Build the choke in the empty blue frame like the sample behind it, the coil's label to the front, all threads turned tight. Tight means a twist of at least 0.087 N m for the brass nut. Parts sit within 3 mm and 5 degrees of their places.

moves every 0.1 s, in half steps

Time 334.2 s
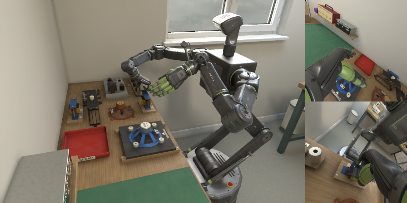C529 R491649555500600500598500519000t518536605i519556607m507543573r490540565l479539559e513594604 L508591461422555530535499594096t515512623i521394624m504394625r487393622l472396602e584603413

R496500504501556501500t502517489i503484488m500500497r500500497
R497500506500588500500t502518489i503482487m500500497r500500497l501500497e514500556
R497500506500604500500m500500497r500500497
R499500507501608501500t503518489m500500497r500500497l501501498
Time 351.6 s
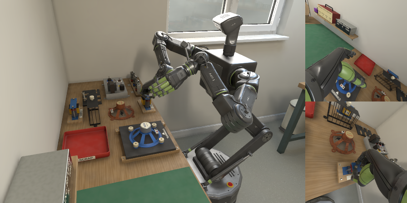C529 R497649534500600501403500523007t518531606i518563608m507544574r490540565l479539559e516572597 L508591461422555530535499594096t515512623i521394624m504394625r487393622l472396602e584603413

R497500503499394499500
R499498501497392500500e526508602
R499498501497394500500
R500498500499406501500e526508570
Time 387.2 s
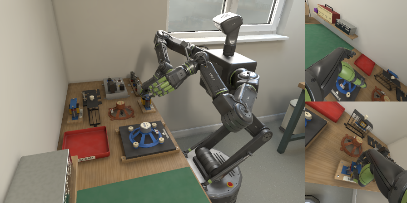C529 R497649535500600501400500493007t517532606i518563608m507545563r490543556l478541551e518572608 L508591462422555530535499594096t515512623i521394624m504394625r487393622l472396602e584603413

hold
R503502500500498500500i500501502
Rt500504501i500495501m500498512r500497510l501498509
Ri501495500
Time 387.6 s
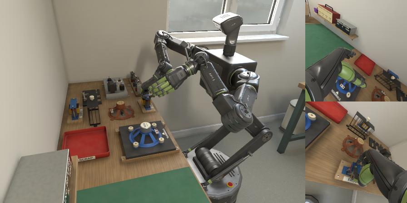C529 R497649535499600500401500488003t517533606i518560608m507543569r490541561l479540555e518573609 L508591462422555530535499594096t515512623i521394624m504394625r487393622l472396602e584603413

Ri501494500
Rt501502500i501495500
Rt500497499i500495500
Rt501501498i501497498m500500499l500500499
R504502501m500500498r500501498
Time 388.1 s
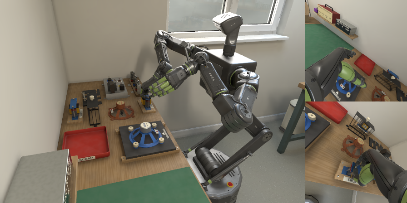C529 R496649534500600500401500488001t517534606i519556608m507543574r490540566l479539560e518573609 L508591462422555530535499594096t515512623i521394624m504394625r487393622l472396602e584603413

Rt501504498i501496497m500500497l500500498
Rr500500497l500500498
Rt500503499i500495498m500500498r500500498
Rl501500498
Rt500504499i501494498m500500498r500501499
Ri501493497
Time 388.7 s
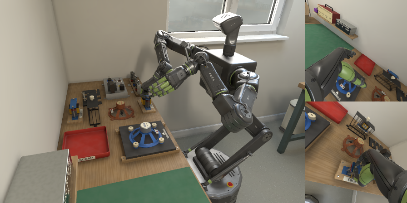C529 R497649534500600500401500488000t518536605i519556608m507544570r490541562l479540556e518573609 L508591462422555530535499594096t515512623i521394624m504394625r487393622l472396602e584603413

Rt501505498r500500499
Ri502492496r500500499
Rt501506497m500500499l500501499
R504502501500502500500t501507497i502491495
R506502500500516500500t500508496r500500499
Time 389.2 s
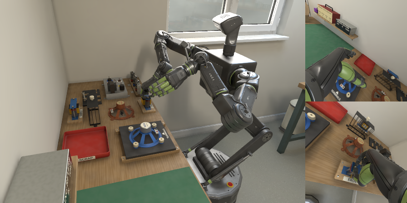C529 R497649535500600500401500488000t518536606i520556608m507543569r490541561l479540555e518573609 L508591462422555530535499594096t515512623i521394624m504394625r487393622l472396602e584603413

R506502500500530500500i501490494m500500499l500500499e494492465
R506502500500536500500
R506502500500536500500t502509495i501489493r500501499
R506502500500534500500
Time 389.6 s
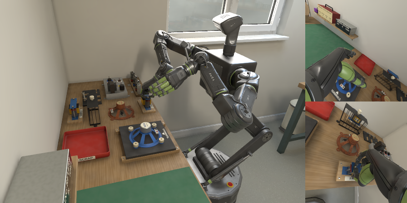C529 R497649535499600500400499510000t517536605i521556608m507543568r490541561l479540554e517571603 L508591462422555530535499594096t515512623i521394624m504394625r487393622l472396602e584603413

R506500500500534500500t502510495i501488493m500501499r500501499l500500499
R504500498500534500500t502511494i501487492
R504500498501532499500
R506500500500528500500t502512493i503486491m500500499r500500499
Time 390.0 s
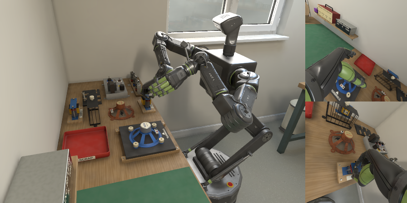C529 R497649535500600500407500537000t517536605i519556608m507544567r490542560l478540554e516572596 L508591462422555530535499594096t515512623i521394624m504394625r487393622l472396602e584603413

R504500498500524500500
R504500498500516500500t502513493i503485490m500500498r500500499l500501499
Rt503514493
hold
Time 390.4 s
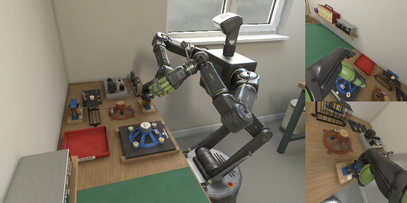C529 R497649535499600500412499547000t517536605i519556608m507544565r490542559l478541553e515573593 L508591462422555530535499594096t515512623i521394624m504394625r487393622l472396602e584603413

Rt503515492i504483489r499501499
R503502500500502500500
R503502500500514500500t503516491i504482488m500500499r500501499l501500499
R504502498500526500500e499500475
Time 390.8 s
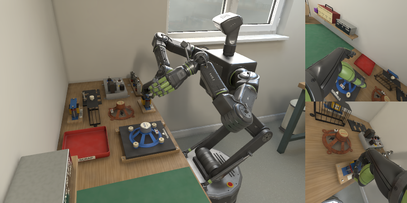C529 R497649535499600500413499549000t517536606i519556608m507544565r490543558l478541553e515573592 L508591462422555530535499594096t515512623i521394624m504394625r487393622l472396602e584603413

R504502498500530500500t503517490i504482487r500500499
R504502498500532500500t503518489i504481486r500500499
R504502498500532500500
R504502498499530499500i504481486m500501499r500500499l500501499
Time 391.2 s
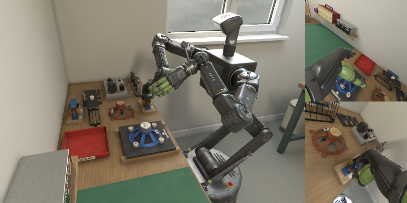C529 R498649534499600500428499569000t517536606i519556608m507544564r490543557l479541552e515574587 L508591462422555530535499594096t515512623i521394624m504394625r487393622l472396602e584603413

R503502497499526499500
R503502497500524500500
hold
R501502499500506500500
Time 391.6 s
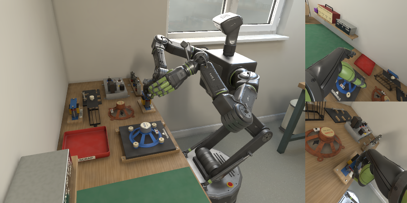C529 R498649534499600500440499580000t517536606i519556608m507545563r490543556l478542551e514575585 L508591462422555530535499594096t515512623i521394624m504394625r487393622l472396602e584603413

hold
hold
Rt502510495i502489494
Rt500499500i500499500
Rt500498500i500502500
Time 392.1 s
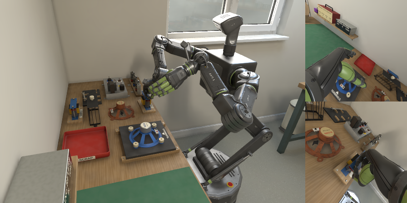C529 R498649534499600500440499580000t517536606i519556608m507545563r490543556l478542551e514575585 L508591462422555530535499594096t515512623i521394624m504394625r487393622l472396602e584603413

Rt500495501i500504500
Rt500495500i499505500
R503500500t500498500
Ri499504501
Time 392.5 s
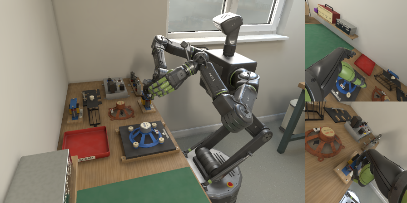C529 R498649534499600500440499580006t517531606i518560607m507545563r490543556l478542551e514575584 L508591461422555530535499594096t515512623i521394624m504394625r487393622l472396602e584603413

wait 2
Ri500502501
hold
Ri500502502
hold
R500500503500488500500
R499500504499466499500
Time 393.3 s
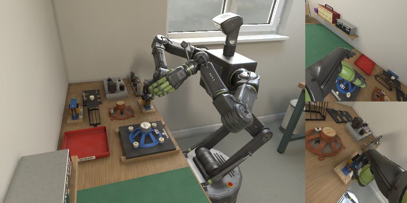C529 R498649534499600501435499576006t517532606i518561608m507545563r490543556l478542551e514575585 L508591461422555530535499594096t515512623i521394624m504394625r487393622l472396602e584603413

R499500504499438499500e505484539
R499500504499412499500
R499500504499398499500e511488583
R499502504500394500500
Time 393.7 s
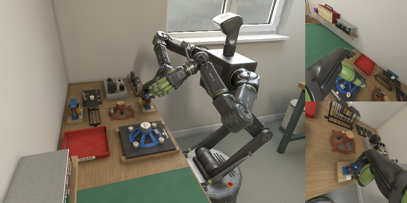C529 R497649535500600500402500521007t517532606i518562608m507545563r490543556l478542551e516572598 L508591462422555530535499594096t515512623i521394624m504394625r487393622l472396602e584603413

R499502501500402500500e517502591
R500502500499424499500
R501502499499452499500
R503502500500476500500
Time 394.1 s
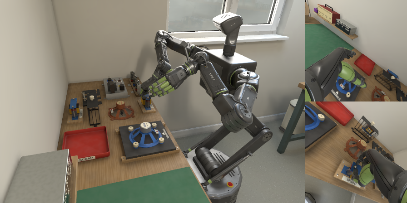C529 R497649535500600500404500473007t517532606i518562608m507545563r490543556l478542551e519573613 L508591462422555530535499594096t515512623i521394624m504394625r487393622l472396602e584603413

hold
hold
Rt501504501i500495501m499498511r500498510l501497509
Ri500495500
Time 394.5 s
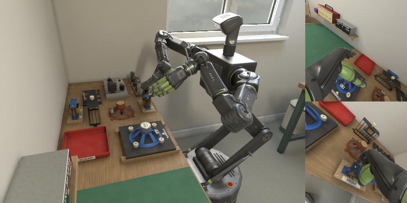C529 R497649535499600500404499472005t517533606i518561608m507544565r490542558l479541553e519573614 L508591462422555530535499594096t515512623i521394624m504394625r487393622l472396602e584603413

Ri500495500l500498507
Rt500502500i500495500
Rt500497500i501495500
Rt501501498i501497498
Rm500500499r500500498l500500499
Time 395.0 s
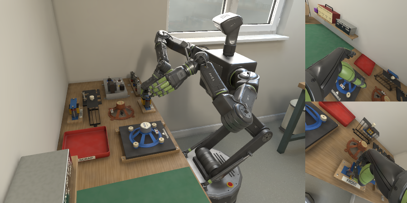C529 R496649534499600500404499472000t518534606i519556608m506543574r490541566l478539560e519573614 L508591462422555530535499594096t515512623i521394624m504394625r487393622l472396602e584603413

Rt500504498i500496498m500500498l500500498
Rr500500498
R504500501m500500498r500500498
Ri501495498l501501499
Rt500503499i501494497m500500498
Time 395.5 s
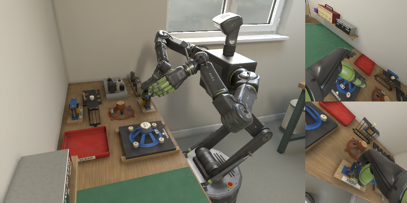C529 R496649534500600500404500472000t518536605i519556608m506543571r490541563l479540557e519573614 L508591462422555530535499594096t515512623i521394624m504394625r487393622l472396602e584603413

Rt500504498r500500499l501501499
Rt500505498i501493497l500500499
Rt501505498i502492496m500500499r500500499l500500499
Rt501506498r500500499l500500499
R504502501500510500500t501507497i502491495m500500499
R504502501500524500500r500501499l500500499
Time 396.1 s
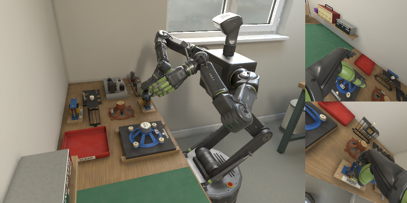C529 R496649535499600500403500475000t518536606i520556608m506543569r490541562l479540556e519573613 L508591462422555530535499594096t515512623i521394624m504394625r487393622l472396602e584603413

R506502500500534500500
R506502500500536500500t501508496i501490494m500501499r500501499e491494462
R504502501500534500500
R504502501500534500500t502510495i501488493m500500498r500500499l500501499
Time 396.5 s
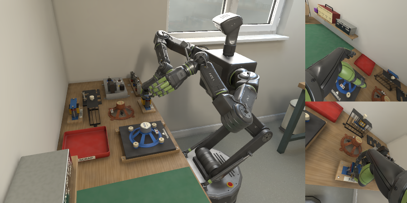C529 R497649535499600500400499499000t517536606i521556608m506544568r490542561l478540555e517572606 L508591462422555530535499594096t515512623i521394624m504394625r487393622l472396602e584603413

R506502500500534500500
R506502500500532500500
R504500501500530500500t503512494i503487492r499500499
R504502501501528499500e496498469
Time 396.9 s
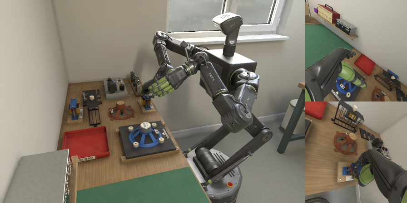C529 R497649534499600500403499523000t516536606i518556608m506544567r490542560l478541554e516573600 L508591462422555530535499594096t515512623i521394624m504394625r487393622l472396602e584603413

R504502501501522499500t504513493i503486491m500501499r500500499l501500499
hold
Rt504514492i503485490r500501499
hold
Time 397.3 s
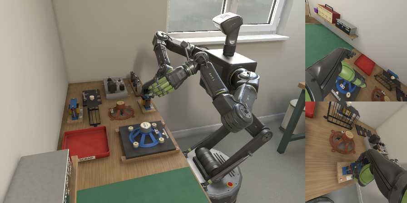C529 R497649535500600500405500532000t516536606i519556608m506545566r490542559l479541553e516572597 L508591462422555530535499594096t515512623i521394624m504394625r487393622l472396602e584603413

Rt504515491i503484489m500500499r500501499l500500499
Rt502508496i501491495
Rt499500500i499500500m500500501r500499500l500500501
Rt500498500i500502500m500500501r500499501l500500501
Rt500495500i500504500
Rt500495501i500505500
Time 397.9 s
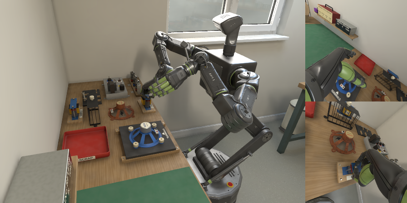C529 R497649534500600501405500532001t516535606i519557607m506544566r490542559l478541553e516572597 L508591461422555530535499594096t515512623i521394624m504394625r487393622l472396602e584603413

Rt500498500
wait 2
Ri499502502
hold
Ri499503502
Ri500503502
hold
R500500503500490500500
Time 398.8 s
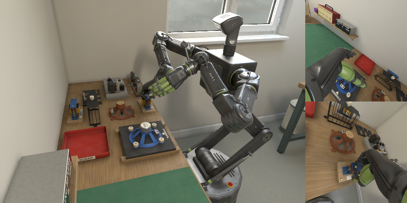C529 R497649534500600501405500532006t516532606i519561608m506545566r490542559l478541554e516572597 L508591461422555530535499594096t515512623i521394624m504394625r487393622l472396602e584603413

R500500503499470499500i500503502
R499500501499456499500
R500500503500452500500
R501502501500462500500e507498536
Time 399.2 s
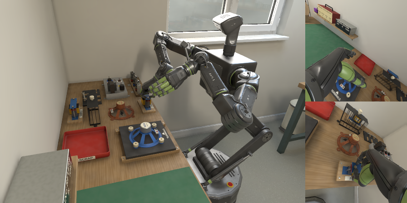C529 R497649535500600501400500505007t516532606i519562608m506545566r490542559l478541554e517573605 L508591462422555530535499594096t515512623i521394624m504394625r487393622l472396602e584603413

R501502501500480500500
Ri499501502
hold
Rt502504501i500495500m500499508r500499507l501498506
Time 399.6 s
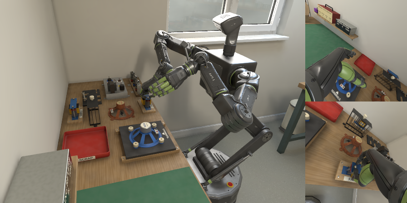C529 R497649535499600501400499496006t516532606i518562608m506545566r490542559l478541554e518572607 L508591462422555530535499594096t515512623i521394624m504394625r487393622l472396602e584603413

R503502500499500499500i500495500
Ri500494500
Rt500502500i500495500
Rt500497500i500495500
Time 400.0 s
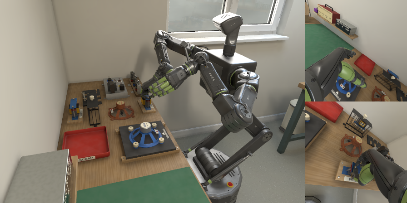C529 R497649534499600500400499496000t517535607i518557608m506543574r490541566l479539559e518572607 L508591462422555530535499594096t515512623i521394624m504394625r487393622l472396602e584603413

Rt501501498i501497498
Rt501502498m500500499r500500499l500500499
Rt501504498i501496498m500500498r500500498l500501498
R504500501t500503499
Rm500500498r500500498
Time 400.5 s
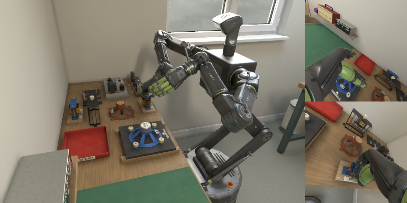C529 R497649534500600500400500496000t518535606i519556608m506543571r490541564l479540558e518572607 L508591462422555530535499594096t515512623i521394624m504394625r487393622l472396602e584603413

Rl500500499
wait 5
R504500501500508500500
R504500501500524500500
R504500501500534500500m500500499
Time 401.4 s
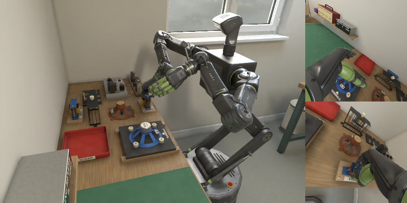C529 R497649534500600500400500504000t517535606i519556608m506543571r490541563l478540557e517572605 L508591462422555530535499594096t515512623i521394624m504394625r487393622l472396602e584603413

R506500500500536500500i501495497r500500499
R506502500500534500500t501503499l501500499
R506502500500534500500t502504499i501494497m500500499e495498463
R506500500500534500500t502505498i501493496
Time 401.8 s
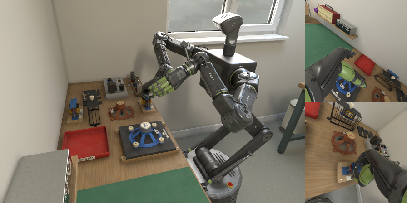C529 R497649534499600500405499530000t517535606i519556608m506543570r490540562l479540556e516572598 L508591462422555530535499594096t515512623i521394624m504394625r487393622l472396602e584603413

R506500500500532500500
R506500500500530500500t502506497i501492495m500500499r500501499
R506500500500528500500
R504500498501520499500t502508497i501491495l500501499
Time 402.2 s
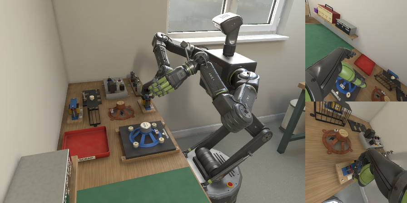C529 R497649535499600500414499551000t516535606i519556608m506544569r490541562l479540556e515573593 L508591462422555530535499594096t515512623i521394624m504394625r487393622l472396602e584603413

hold
R503500500500502500500t503509496i502490495m500500499r499500499
hold
Rt503510495i502489494r500500498l500500499
Rt502505498i501494497r500500499
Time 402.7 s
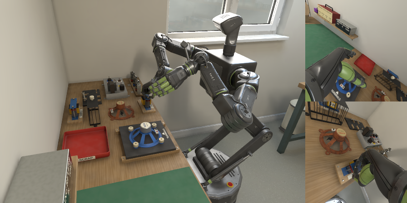C529 R497649535500600500416499554000t516535606i519556608m506543568r490541560l478541554e515573591 L508591462422555530535499594096t515512623i521394624m504394625r487393622l472396602e584603413

Rt499500500i500499500m500500501r500500501l500500501
Rt500498500i500502500r500500501l500500501
Rt500495500i500505500
Rt500495501
Rt500498500i499503500
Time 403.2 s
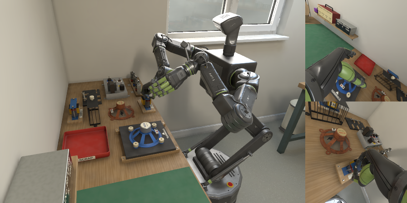C529 R498649534500600500416500554005t516531606i519559607m506543569r490541561l478540555e515573591 L508591461422555530535499594096t515512623i521394624m504394625r487393622l472396602e584603413

Ri499502501
hold
R501498501500490500500i499502501
R501494501500470500500
R500488503499446499500e508488551
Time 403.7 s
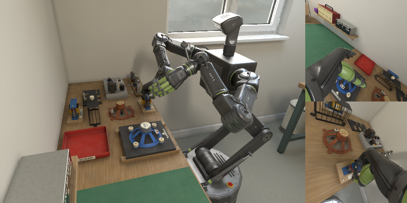C529 R498649534500600501413499549006t516531606i518561608m506543569r490541561l478540555e515573593 L508591461422555530535499594096t515512623i521394624m504394625r487393622l472396602e584603413

R497484506499422499500i500501500m500500501r500500501e515484576
R496486510499408499500t501500500m500500503r500500502l501499502e520494597
R497490516497404500500m500500504r500499503l501499503e528508609
R494496522497404500500t501500501m500500504r500499503l501499503e535516610
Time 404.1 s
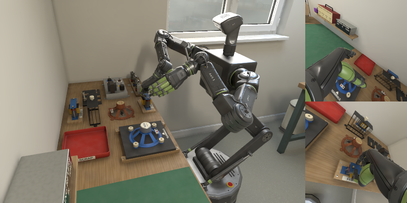C529 R497647535500600501400501491007t516531606i518563608m506543571r490541562l479540557e519572613 L508591461422555530535499594096t515512623i521394624m504394625r487393622l472396602e584603413

R491496527500406500500r500500502l500500502e539520600
R492496530500414500500r500500502e539508579
R491498527497430500500l500500501e534500555
R493496523497440500500e523504534
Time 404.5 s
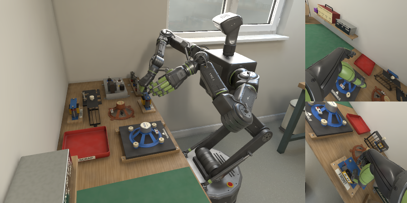C529 R495646541500600501427501432007t517531607i518563608m506543574r490540565l479539559e527573630 L508591462422555530535499594096t515512623i521394624m504394625r487393622l472396602e584603413

R492496520500444500500e514522532
R491496522499444501500e509546532
R494500524499444501500e504556528
R494498524500442500500e499558518
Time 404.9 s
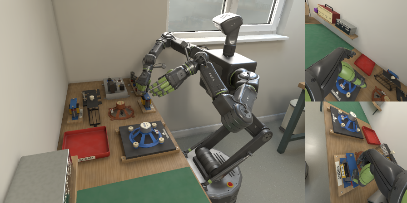C529 R493646546500600500466500406007t517531607i518563608m506543574r490540566l479539560e530582637 L508591462422555530535499594096t515512623i521394624m504394625r487393622l472396602e584603413

R494498524500434500500e492568506
R493500529500422500500e483566490
R492498530500412500500e475538471
R494498527500406500500
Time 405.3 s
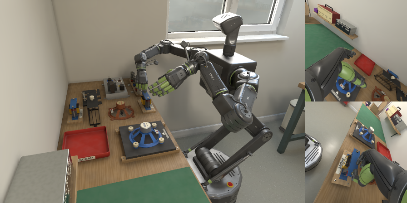C529 R491646553500600500521500402007t517531607i518563608m506543574r490540566l479539560e526593635 L508591462422555530535499594096t515512623i521394624m504394625r487393622l472396602e584603413

R494496522499412501500
R498498514499430501500
R500498508501452501500
R502498504501476501500
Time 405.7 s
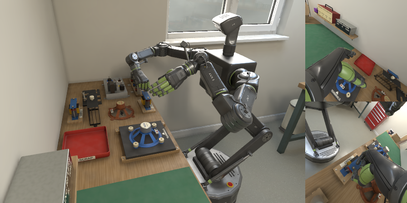C529 R490646556500600499568500426007t517531607i518563608m506543574r490540566l479539560e521596626 L508591462422555530535499594096t515512623i521394624m504394625r487393622l472396602e584603413

hold
R501498501
hold
R501500501
R501506501
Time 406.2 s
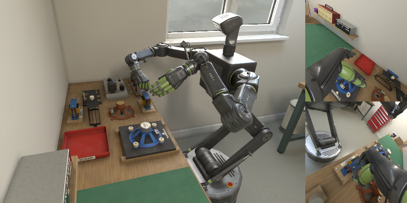C529 R489646556500600500570500428007t517531607i518563608m506543574r490540566l479539560e520596626 L508591462422555530535499594096t515512623i521394624m504394625r487393622l472396602e584603413

R501512501
R503514500
R503510500
hold
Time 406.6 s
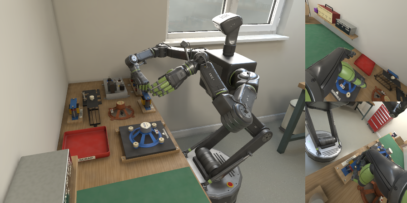C529 R490649556500600500570500428007t517531607i518563608m506543574r490540566l479539560e520597626 L508591462422555530535499594096t515512623i521394624m504394625r487393622l472396602e584603413

hold
Rt500505500i500495500
hold
Ri501495500
R500500500i501495500
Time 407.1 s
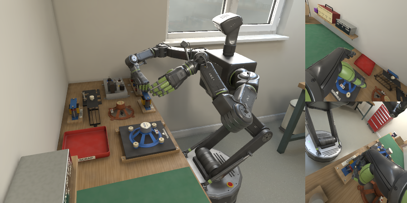C529 R490649557500600500570500428000t517535607i518558608m507543574r490540566l479539560e520597626 L508591462422555530535499594096t515512623i521394624m504394625r487393622l472396602e584603413

Rt501496500i501495500
Rt501500498i500497498
Rt501502498m500500499r500500498l500500499
Rt500504498i500497498m500500498l500500498
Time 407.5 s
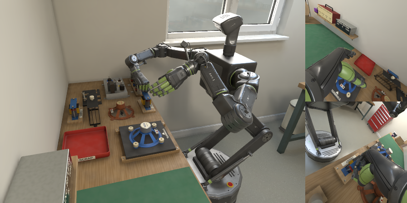C529 R490649556500600500570500428000t518535605i519556607m507543574r490540566l479539559e520597625 L508591462422555530535499594096t515512623i521394624m504394625r487393622l472396602e584603413

Rt500504499i501496499m500500497r500500497
Ri501495498l500500498
Ri501494498m500500498
Rt500504498i501494497r500501499
Rt500505498i501493497m500500499l501501499
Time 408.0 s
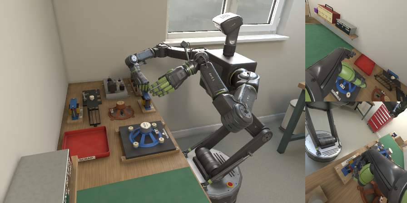C529 R490649556500600500570500428000t518536606i519556608m507543570r490541562l479540556e520597625 L508591462422555530535499594096t515512623i521394624m504394625r487393622l472396602e584603413

Ri501493496m500500499r500501499
Rt501506497i502492496
hold
R501500501500508500500t501507496i502491495m500500499r500500499l500500499
R502500504500524500500e509492517
R502500504500546500500t500509496i500490494m500500499r500500498l500500499
